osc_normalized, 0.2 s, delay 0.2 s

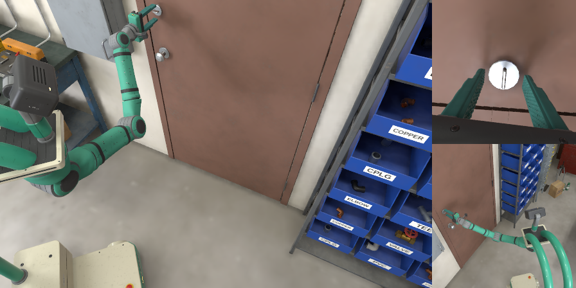R 561 778 1320, 71 71 0, -4 4 -100, 62. Camera 390 -704 2091, 20 60 -78, 95 -32 -1

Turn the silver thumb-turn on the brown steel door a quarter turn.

[-0.151, -0.148, -0.001, 0.000, 0.000, 0.000, -0.09]
